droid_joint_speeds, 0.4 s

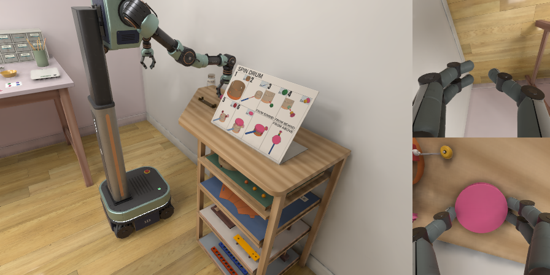R joints 44 -2 41 -1 -84 -117, 627 -221 923, 0 0 -100, -48 88 0, 70, tips 0 -44 145, 12 43 146, -12 43 146. L joints -16 39 130 27 -107 12, 334 370 1010, 5 18 -98, -99 16 -2, 21, tips 0 19 146, 12 -19 147, -12 -19 146. Torso joints 879. Base. Camera -360 -1449 1544, 48 71 -52, 83 -55 3

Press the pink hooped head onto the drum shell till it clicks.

[-0.07, 0.00, 0.34, 0.00, -0.27, 0.00, 0.56, 0.000, -0.020, 0.000, 0.000, 0.013, 0.000, 0.000, 0.014, 0.000, -0.01, 0.01, 0.00, 0.01, 0.01, 0.01, 0.83, 0.000, 0.000, 0.000, 0.000, 0.000, 0.000, 0.000, 0.000, 0.000, 0.000, 0.000, 0.000, 0.000]
